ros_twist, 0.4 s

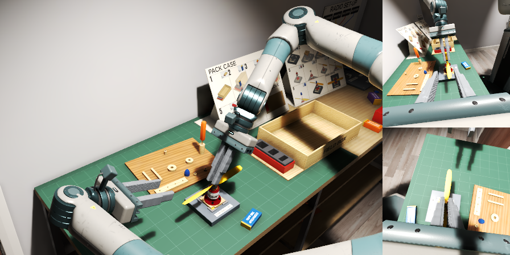R 546 -113 118, 24 45 -86, 88 -48 0, 10. L 647 49 183, -47 -80 -37, -86 51 0, 45. Base. Camera 392 681 835, 23 -80 -56, -95 -31 5

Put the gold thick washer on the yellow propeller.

right_twist: {linear: {x: -0.003, y: 0.001, z: 0.011}, angular: {x: 0.00, y: 0.00, z: 0.00}}
right_gripper: {position: 0.000}
left_twist: {linear: {x: 0.000, y: 0.000, z: 0.000}, angular: {x: 0.00, y: 0.00, z: 0.00}}
left_gripper: {position: 0.045}
cmd_vel: {linear: {x: 0.000, y: 0.000}, angular: {z: 0.000}}
